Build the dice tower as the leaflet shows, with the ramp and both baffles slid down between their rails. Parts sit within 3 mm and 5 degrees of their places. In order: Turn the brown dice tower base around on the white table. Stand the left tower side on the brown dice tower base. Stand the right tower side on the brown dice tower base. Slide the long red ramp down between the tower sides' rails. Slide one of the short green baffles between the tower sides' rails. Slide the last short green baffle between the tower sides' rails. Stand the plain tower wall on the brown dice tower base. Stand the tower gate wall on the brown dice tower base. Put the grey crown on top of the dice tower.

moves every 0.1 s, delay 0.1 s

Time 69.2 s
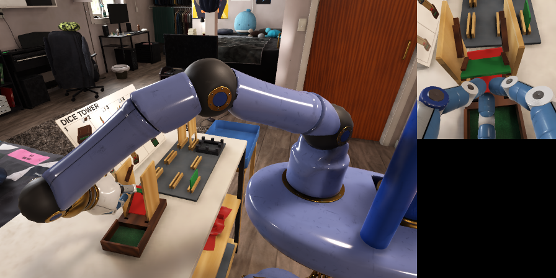C530 R448613375519562576569547445003t500492647i509505647m491505647e504536350

Ri496497500m504497500
Ri495497500m505497500
Rt500507497i493496496m507496496
Rt500514493i485491490m515491490
Rt500517490i481489486m519489486
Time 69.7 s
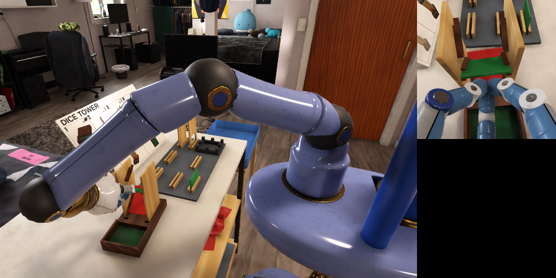C530 R448613375519562576569547445000t500495647i506504647m494504647e504536350

Rt500520487i476486481m524486481
Ri477486482m523486482
R500501501
R501502503
R501502504
R501502504
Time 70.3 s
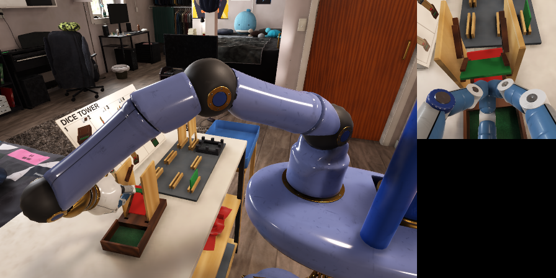C530 R448614376519562576569547445000t500496647i505504647m494504647e503536350

R501503504
R501503504
R501502504
R501502504
